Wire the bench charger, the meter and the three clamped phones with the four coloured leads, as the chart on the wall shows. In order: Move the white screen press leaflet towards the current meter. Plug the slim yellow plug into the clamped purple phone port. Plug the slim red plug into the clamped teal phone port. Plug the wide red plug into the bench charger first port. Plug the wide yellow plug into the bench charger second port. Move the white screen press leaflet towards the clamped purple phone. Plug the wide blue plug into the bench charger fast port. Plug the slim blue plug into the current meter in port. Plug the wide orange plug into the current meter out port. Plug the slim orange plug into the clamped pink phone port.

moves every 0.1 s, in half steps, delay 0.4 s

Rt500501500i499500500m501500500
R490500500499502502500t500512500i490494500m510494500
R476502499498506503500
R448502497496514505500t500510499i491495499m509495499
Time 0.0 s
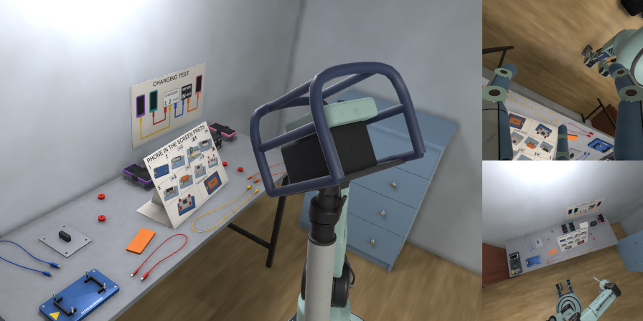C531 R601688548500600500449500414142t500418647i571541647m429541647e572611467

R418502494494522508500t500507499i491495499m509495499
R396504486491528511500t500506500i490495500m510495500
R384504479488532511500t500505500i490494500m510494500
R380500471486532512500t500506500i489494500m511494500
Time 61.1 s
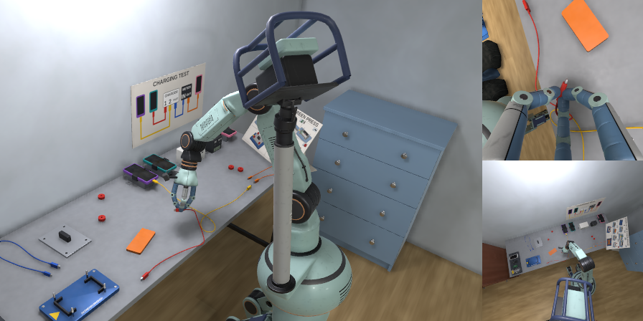C531 R475740562486588454500546589002t500488646i506505644m494505645e532622559

R488518621453560524500i482488486m520487485
R490518622456558529500
R494520623460554535500
R500524620463550537500
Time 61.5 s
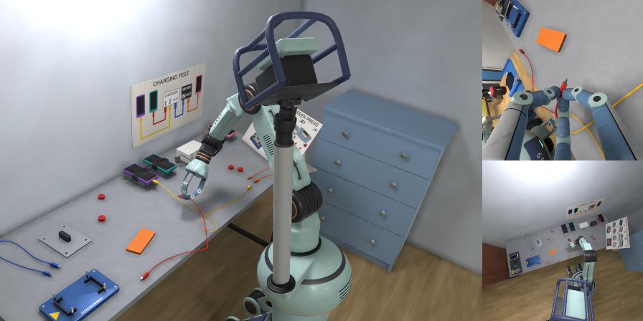C531 R474743586457566438535575556002t500488646i506504644m494505645e531636582

R506526609471544536500
R511528593479538529500
R501536567487526520500
R486544543494514511500
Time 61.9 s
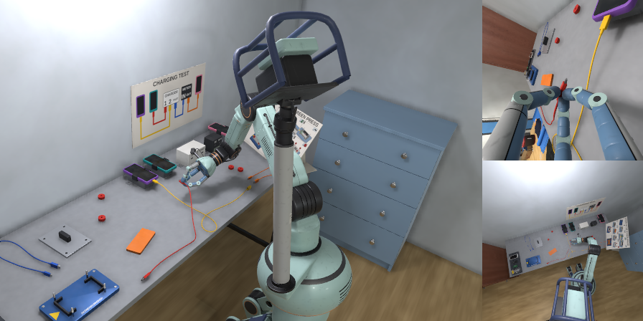C531 R472745610424536446532593518002t500488646i506505644m494505645e534650598

R477542523499506504500
R480532509
R488518503t500515492i485490489m517488487
R494506501500500500500t500512494i488492492m513490491
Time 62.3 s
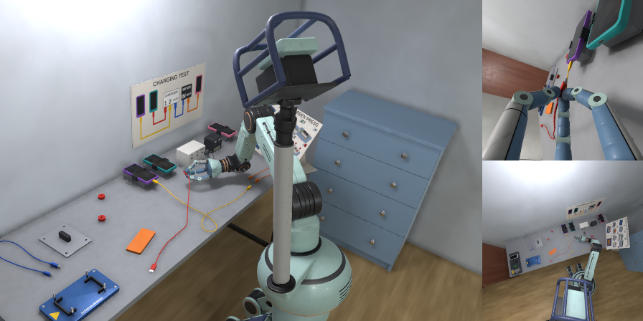C531 R473752632407509466512599494002t500488646i506505644m494505645e539673612

hold
hold
R493502505t500515492i486491490m516489488
R483502512498500499500t500517491i484489488m518488486
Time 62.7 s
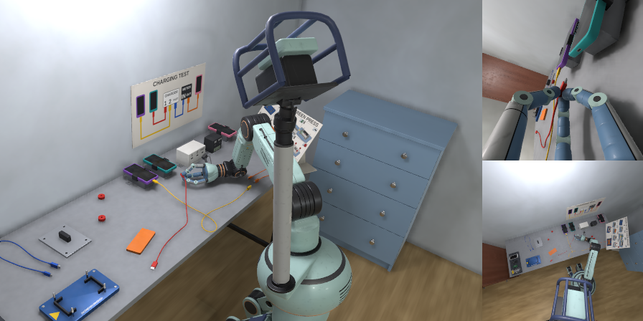C531 R470758635406508467510599494002t500488646i506505644m494505645e537678613

R472504519m519487486
R464506523497502498500i483489487
R467504520
R478502515497500500500
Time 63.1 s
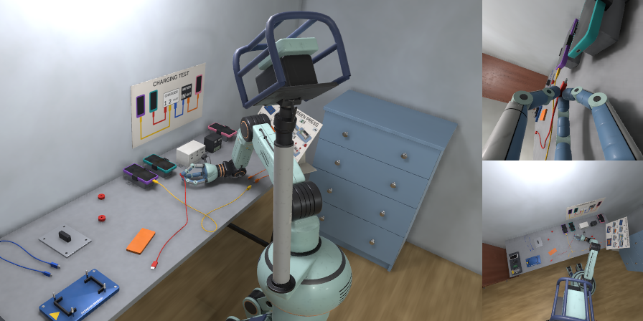C531 R469758635406508467510599494003t500487646i506505644m494505645e537678613

R489500507
hold
hold
R500500500
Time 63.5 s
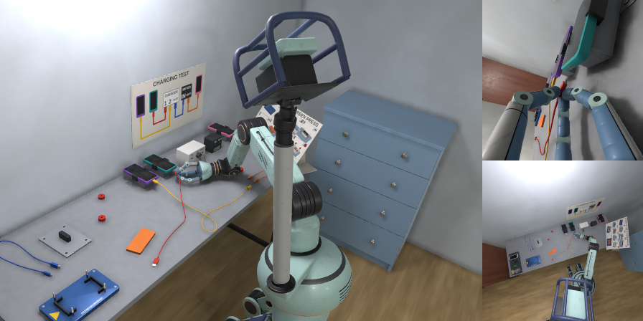C531 R462759640406508467512599492002t500488646i506505644m495505645e534683612

R499500502
R498498506
R497498510
R498498509
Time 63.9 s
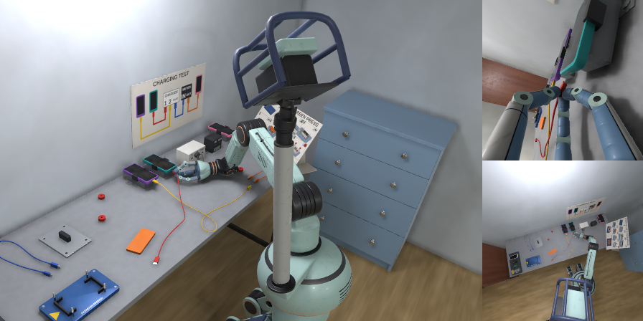C531 R461759641406508467511599491002t500488646i506505644m495505645e534683612

R496500505498502499500
hold
R496502499500500500500
R495502496
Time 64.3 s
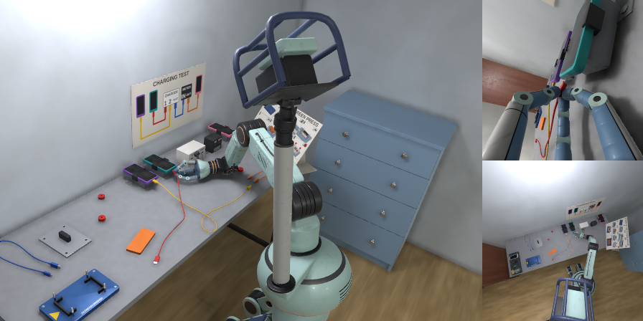C531 R460758642406508467511599491002t500488646i506505644m495505645e534684613

hold
R497500500
R496500505
R495500506
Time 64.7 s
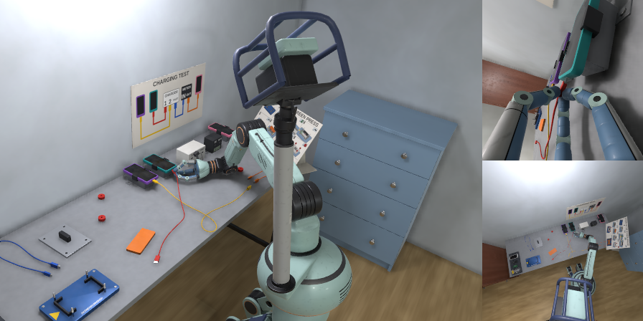C531 R459759642406508467512599491002t500488646i506505644m494505645e534684612

R497500508t500518490i482488487m520486484
R495500506t500520488i480487484m523485481
R494500508t500523486i478486481m526483477
Rt500524485i477485480m527483476
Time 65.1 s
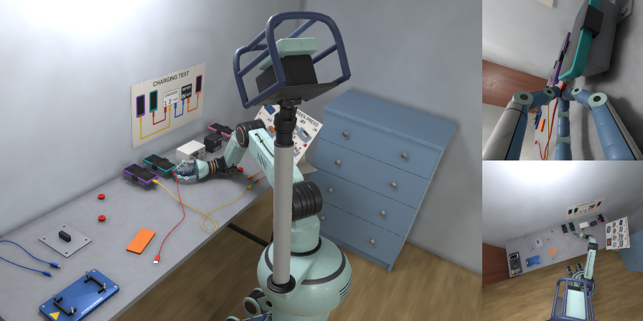C531 R459759643406508467511599491002t500488646i506505644m494505645e533685612

Rt500523485i477485479
hold
hold
R495500503
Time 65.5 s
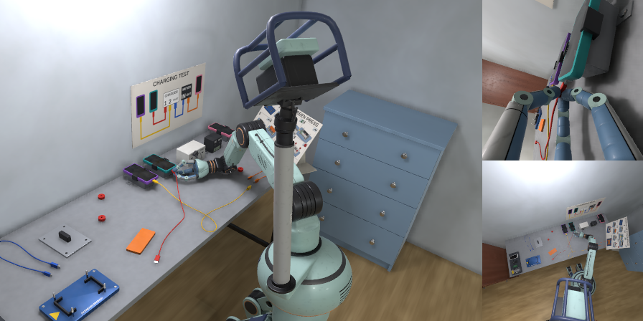C531 R459758643406508467511599491002t500488646i505505644m494505645e533685613

R494500501
R493502499
R493502499
hold
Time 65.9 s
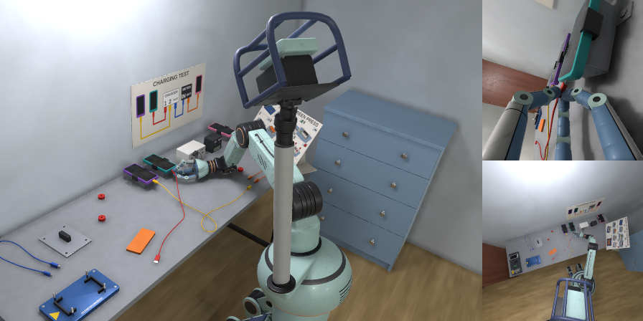C531 R459758643406508467511599491002t500488645i505505644m494506645e533685612

R494500501
R495500503
R496500505
hold
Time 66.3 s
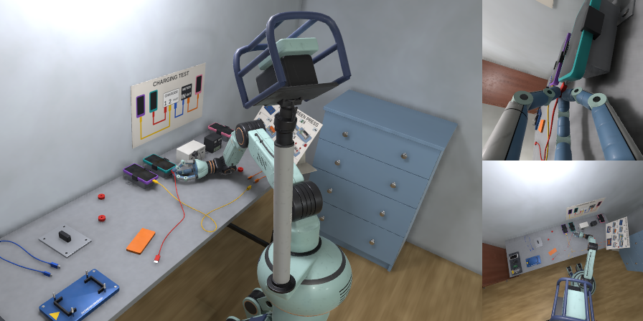C531 R458758643406508467511599491002t500489645i505505644m494506645e533685612

hold
R499502507t500521487i478485480
R504500511500502500500
R504500514500504500500i478485481m526483477
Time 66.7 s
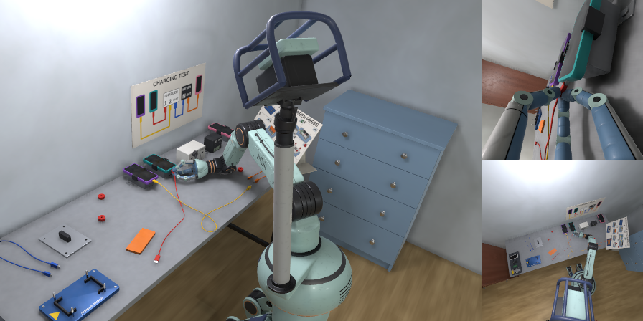C531 R458758643406508467511599491002t500489645i504505644m494506645e533685612

R504500514500504500500
R505500517500504500500
R506500518500506500500
R505502517t500521488i479486482
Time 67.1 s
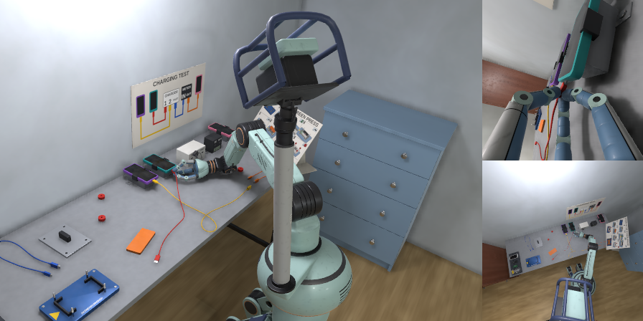C531 R459758643406508468511599490002t500488645i504505644m494506645e533685613

Rm524484479
R493502505
R490500503
hold
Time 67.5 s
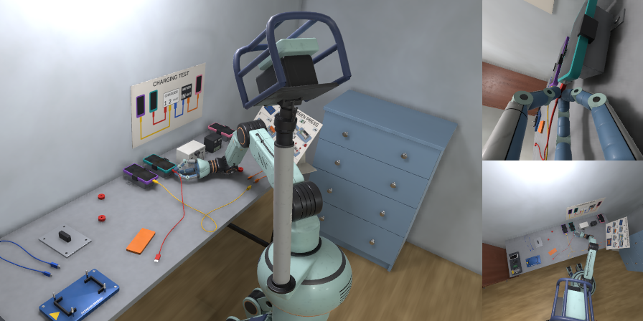C531 R460758645405507470511599490001t500488645i504505644m494506645e534685613

R492502504
hold
hold
R497502500506498499500t500522487i479485482m526483478
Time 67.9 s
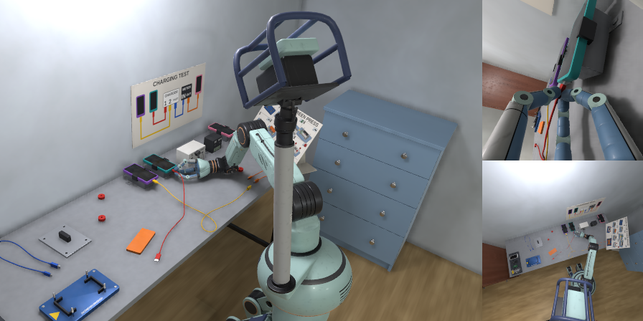C531 R460758645405507470511599490001t500488646i504505643m494505645e534685613

R502504497512494502500t500522486i478485480m526483477
R508504493513492506500
R510504490513492506500
R507502495
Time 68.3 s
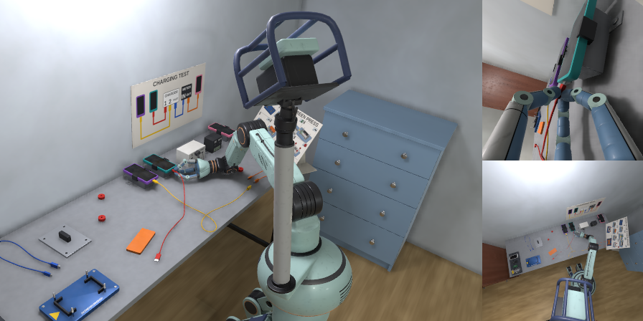C531 R460758645405508470511599492001t500488646i504504643m494505645e534685613

hold
hold
hold
R498498503502500501500
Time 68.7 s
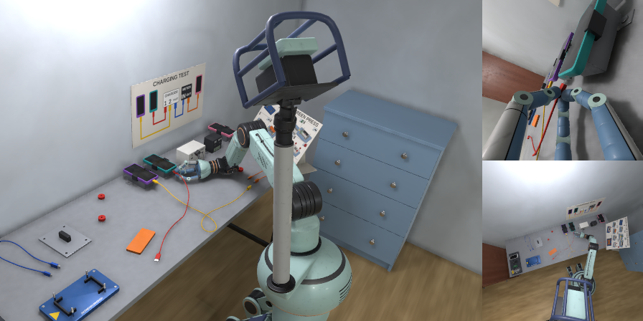C531 R461759643406508466508600501001t500488645i504505643m494505645e535685613

R494496508506498502500
R494498508
hold
R497500500
R496500499
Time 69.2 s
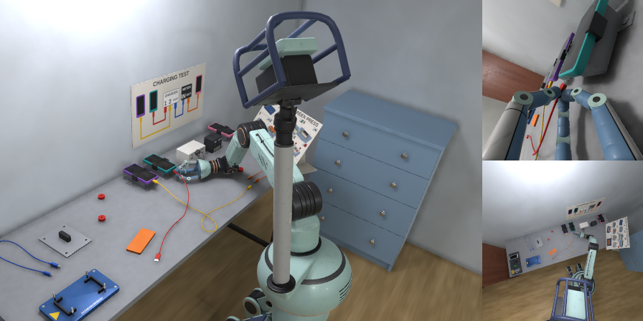C531 R461759644407508465507600503001t500488645i504505643m494505645e535686613

R495502496
R495502496
R496502499
R496500502
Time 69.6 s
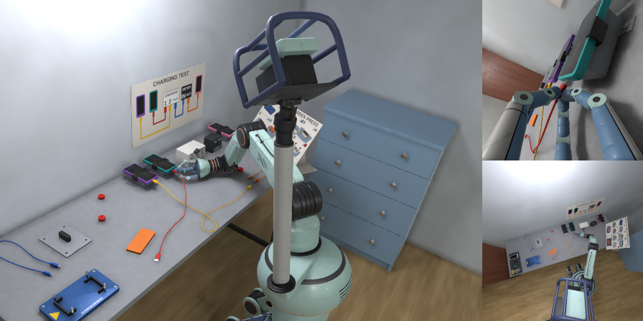C531 R460759644407508465507600504001t500488645i504505643m494505645e534686613

R495500503
R493500505
R493500505
R492502504
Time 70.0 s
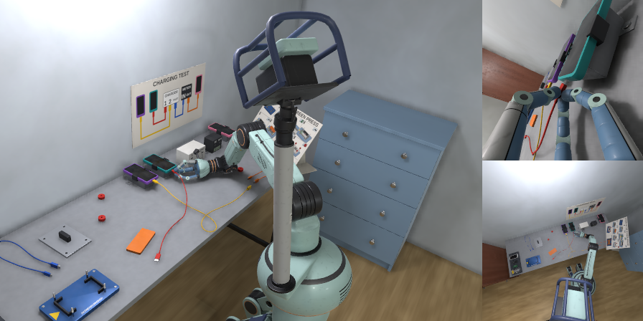C531 R460759644407508465507600504001t500488645i504505643m494505645e534687613

hold
hold
R495500506500504500500
R497500508500506500500
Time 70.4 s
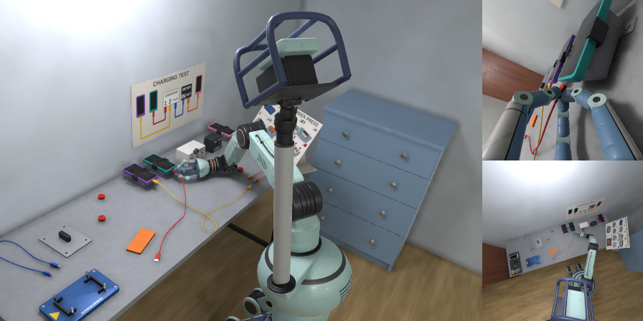C531 R460759645407508465507600504001t500488645i503505643m494505645e534687613

R497502510500506500500
R497502510
R494500508498504499500
R489500507
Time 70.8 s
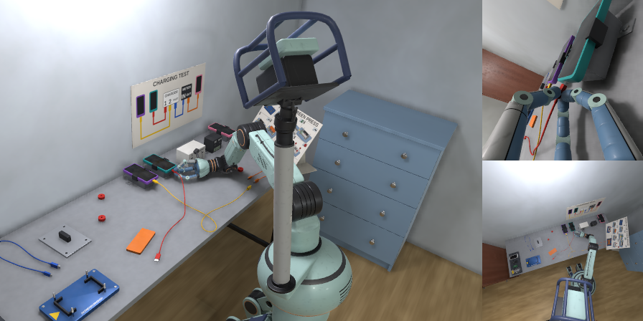C531 R460759645406508466507600504001t500488645i503505643m494505645e534687613

R485500509
R483502512
R482502514t500522486
R481502511
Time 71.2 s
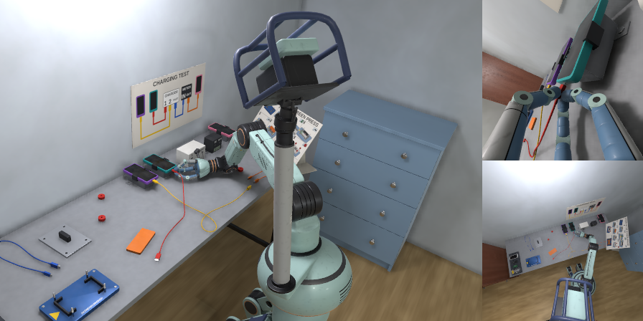C531 R460759646406508468507600503001t500488645i503505643m494505645e534686613

R484500508
hold
hold
R496500502t500512494i489491492m515490490
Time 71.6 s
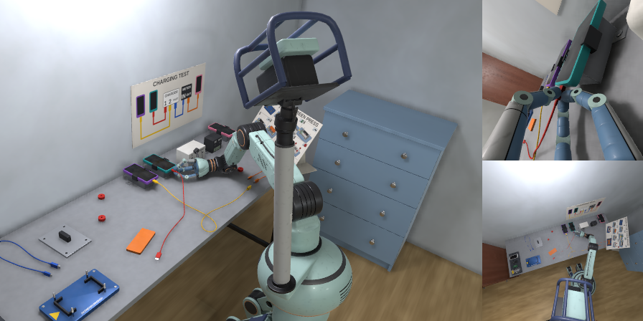C531 R459759647406508468507600503001t500489645i503505643m493505645e534688613

R504500498t500499500i500499500m501500500
R505500497t500498500i501501500m498501500
R507500498500500500500
R510498500
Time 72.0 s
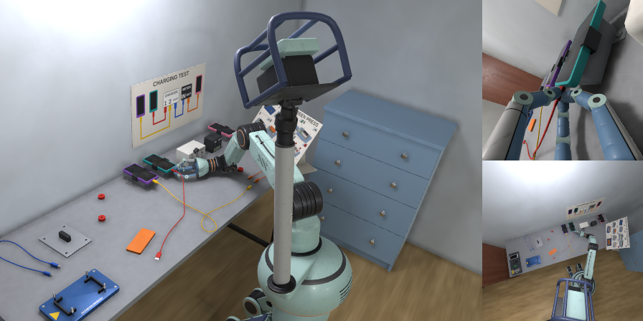C531 R459758647405508468507600503002t500489645i503505643m493506646e534687613

R516498502
R526496505t500494500i507503501m494503500
R531494506t500495501i510503502m493503500
R528488504t500495502i510503503
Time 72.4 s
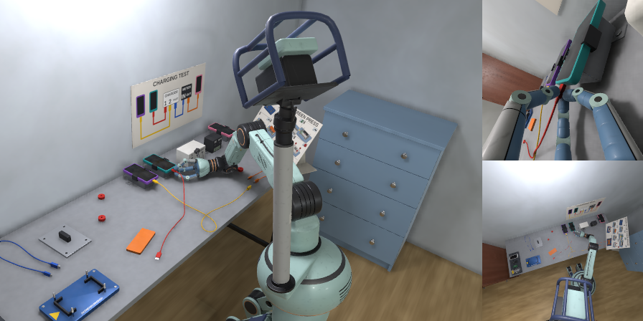C531 R460758647405508469507600503006t500486645i505506643m490507646e535686613

R526482503t500498501i507502502m496501501
R533468500
R540452498
R535438495
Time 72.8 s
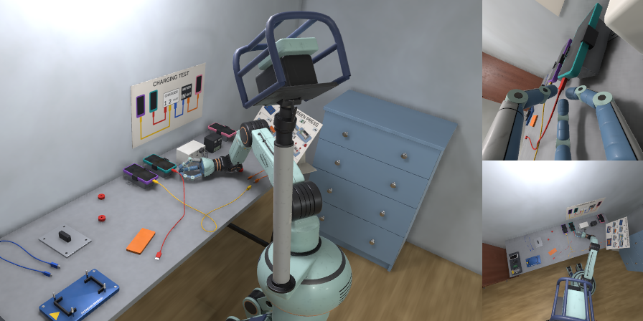C531 R466757648405508469507600503019t500482646i513509645m485510646e538684614

R526432493
R516448492i501500500
R509468495
R504486498
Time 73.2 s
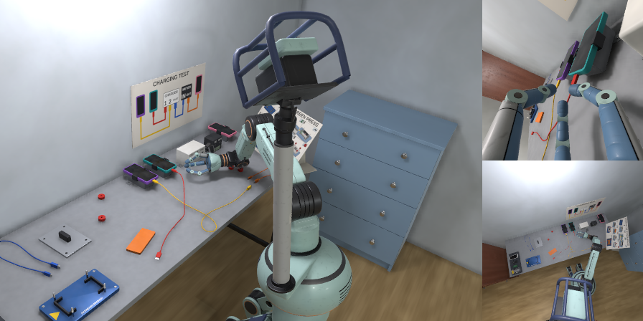C531 R474747647405508469507600503023t500481646i516510646m483510647e542674613

R501496498
hold
hold
R492502488502496497500m501499500
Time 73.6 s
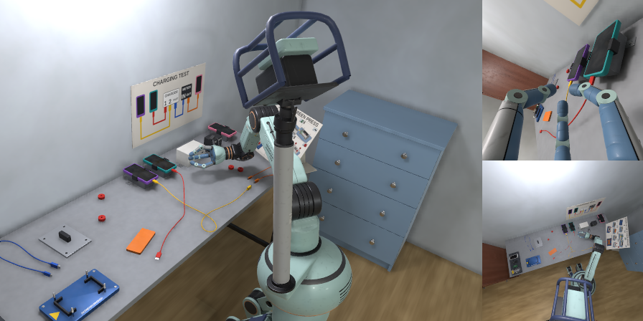C531 R476739646405508469507600503023t500481646i517510646m483510647e544667611

R484502472505490494500t500504499i496497499m505497498
R471504446509478489500t500499500i501500500m501500500
R461504423515470484500t500503499i497498499m504498498
R457506402521462481500t500499501i500500501m498501501
R460508389525456479500i500500501
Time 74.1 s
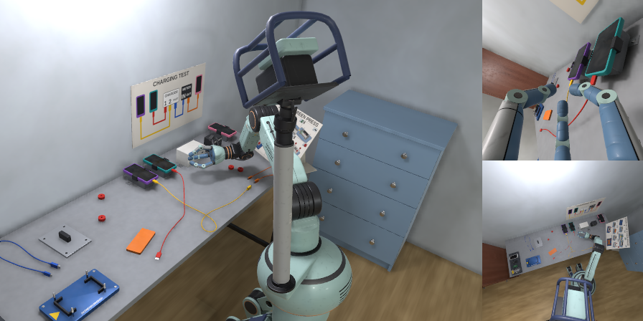C531 R475739643407511465509599505022t500481646i517510646m484509646e542665610

R468508383529452477500m498501501
R478508380533448478500
R486508379537442479500
R492510381541438481500
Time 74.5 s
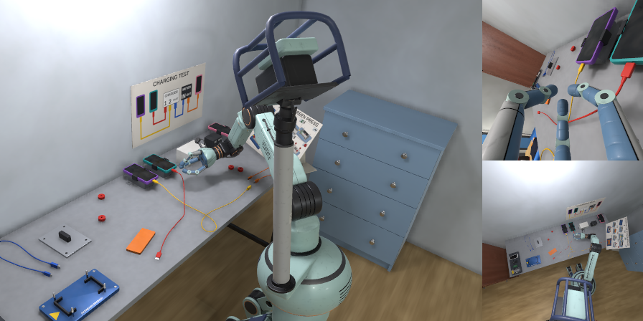C531 R466741622422529445519595523020t500482647i516509646m485509646e534658602

R496512382542434485500
R499512385541432489500
R499512389541428494500
R499512392541426497500
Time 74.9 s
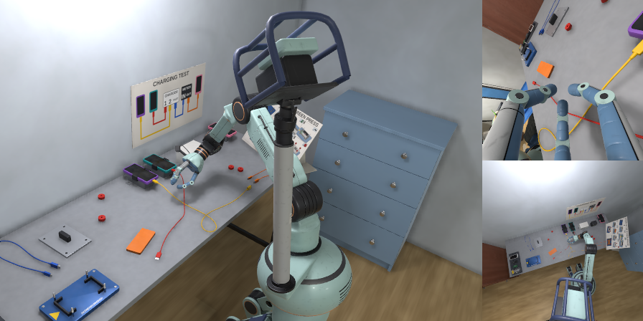C531 R463744595455556430516581556021t500481647i516509647m484509647e525646588

R495512397540426501500
R493510400536426506500
R488508399534424509500
R485504399531424512500
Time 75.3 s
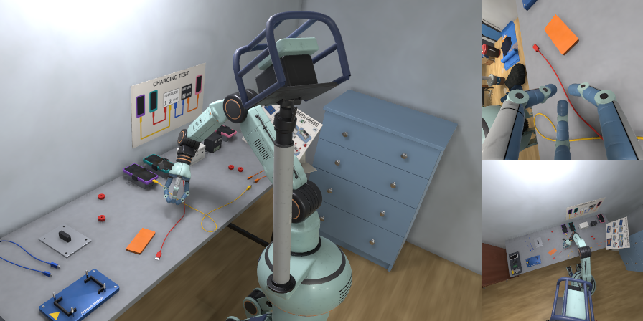C531 R464748571495579439482559578021t500481647i516509647m484509647e517638570

R481500401529424515500
R480496400526424518500
R477492400524426519500
R478494406519434521500
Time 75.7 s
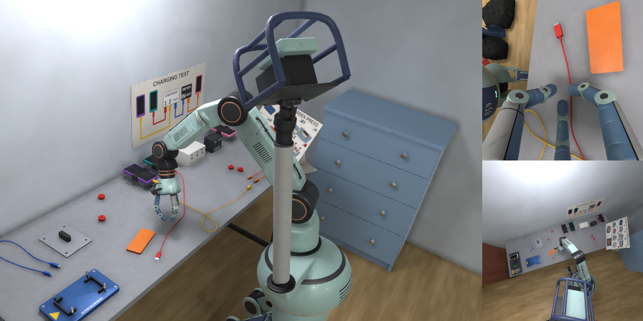C531 R462750549517593466436536567021t500481647i516509647m484509647e513633552

R483520431513454516500
R491544460507472511500
R495546483
R501536496
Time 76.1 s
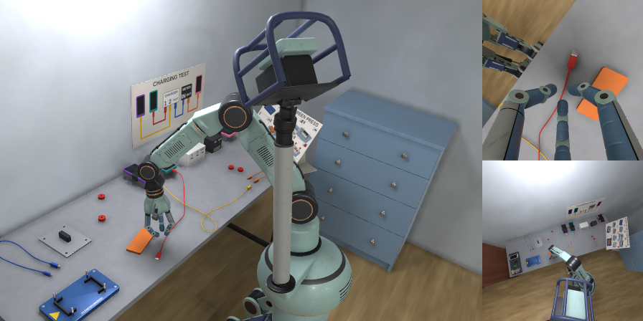C531 R457749529515599494405516527021t500481647i516509647m484509647e513629536

R502520501
R500508500500500500500
R500500500
hold
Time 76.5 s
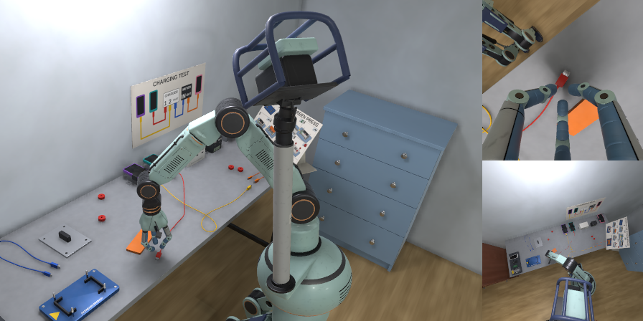C531 R456758523511599499402511515021t500481647i516509647m484509647e509633533

hold
hold
R499510502
R496518502
R496520502
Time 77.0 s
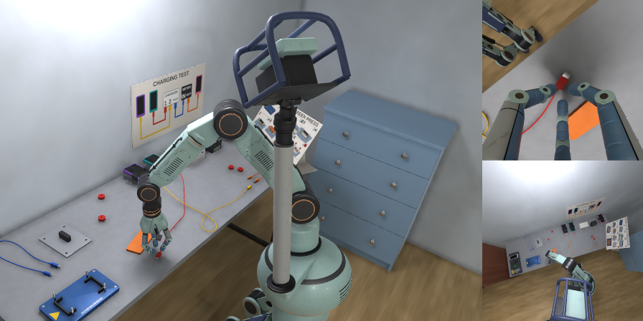C531 R456759523511599499402511515021t500481647i516509647m484509647e508633533

R498520503
R499512502
hold
hold
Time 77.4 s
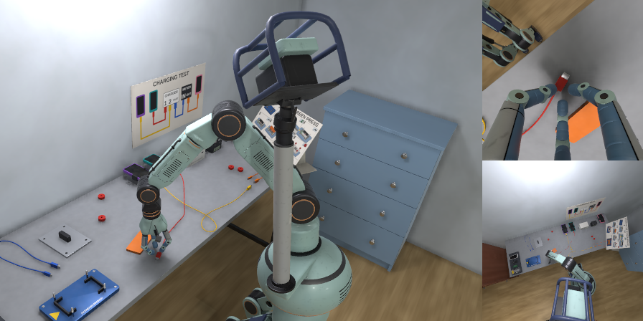C531 R455762523511599499402511515021t500481647i516509647m484509647e507634533

hold
R500502500500498500500
R501506498
R501506498
R500506500
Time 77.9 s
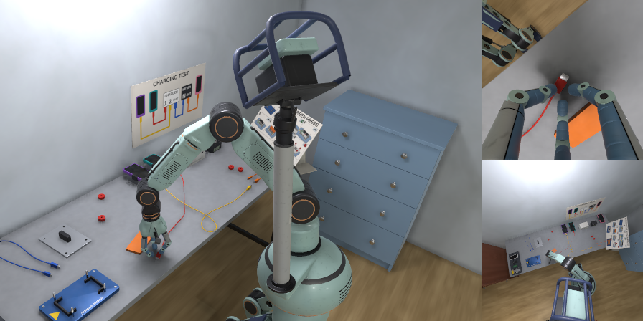C531 R455764524511599499402511515021t500481647i516509647m484509647e506636533

R500500500
hold
hold
hold
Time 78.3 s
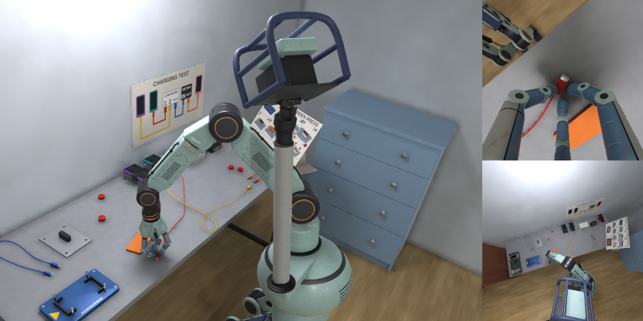C531 R455764524511599499402511514021t500482647i516509647m484509647e505636533

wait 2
R500502500
R500504500
R503504500
R506504499
R507506501t500499500
R507506501
R506504499
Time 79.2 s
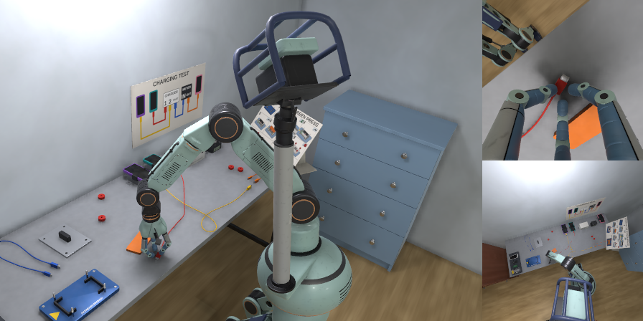C531 R456764524511599499402511514020t500482646i516509647m484509647e505636533

R506504499t500498501
R503504500
hold
hold
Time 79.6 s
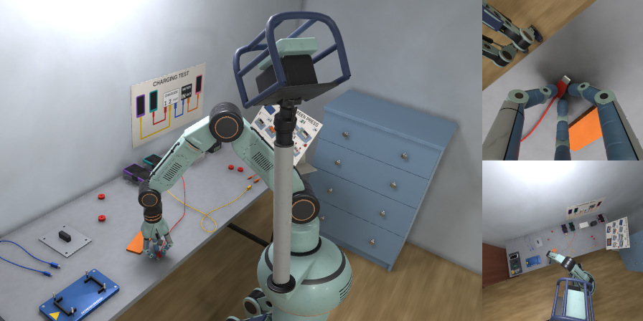C531 R457765523511599499402511514021t500482646i516509647m484509647e506636533

Ri496498500m504498500
hold
Ri496498500m504497500
Ri496497500m504497500
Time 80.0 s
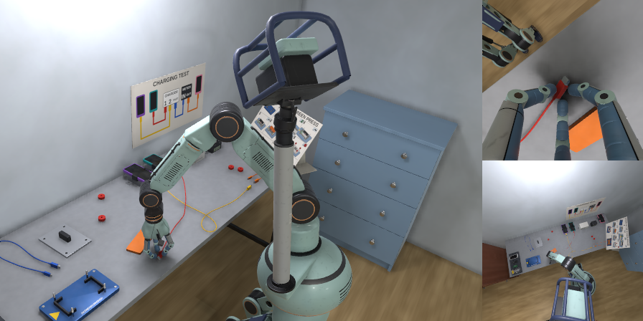C531 R457765523511599499402511514021t500481647i516509647m484509647e506636533

Ri496497500m504497500
Ri496497500m505498500
Ri495498500m505498500
R500502500i495498500m505498500
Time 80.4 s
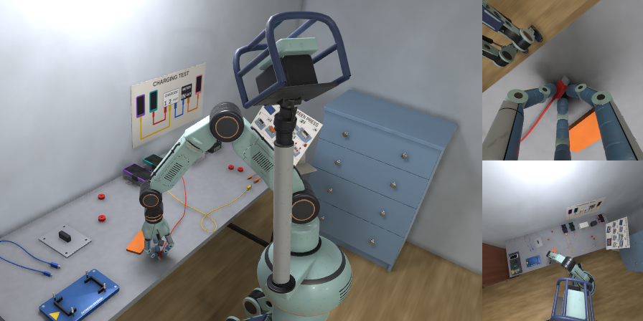C531 R457765523511599499402511514015t500480647i512507647m488506647e506636533

Ri495498500m504498500
Rt500505498i496498497m504498497
Rt500508497i492496494m508496494
Rm508496494
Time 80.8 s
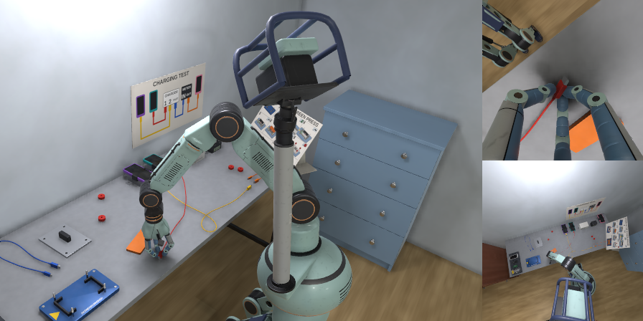C531 R457765523511599499402511514008t500480647i507504647m493504647e506636533

Rt500507497i492496495m508496495
hold
R503500500
hold
